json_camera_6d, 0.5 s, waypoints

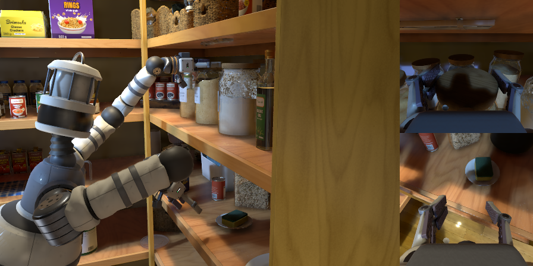R -38 256 1301, 49 64 59, 68 13 -72, 82. L 53 -264 1438, 94 -8 34, 35 17 -92, 104. Camera 1386, -1 -98 -19
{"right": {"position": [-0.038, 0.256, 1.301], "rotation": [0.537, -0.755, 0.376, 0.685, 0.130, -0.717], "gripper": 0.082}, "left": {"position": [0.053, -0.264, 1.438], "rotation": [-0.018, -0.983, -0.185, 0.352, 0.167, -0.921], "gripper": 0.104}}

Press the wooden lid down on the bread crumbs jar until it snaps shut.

{"right": {"position": [-0.037, 0.256, 1.302], "rotation": [0.537, -0.755, 0.376, 0.685, 0.130, -0.717], "gripper": 0.082}, "left": {"position": [0.055, -0.261, 1.440], "rotation": [-0.008, -0.983, -0.184, 0.353, 0.170, -0.920], "gripper": 0.120}}
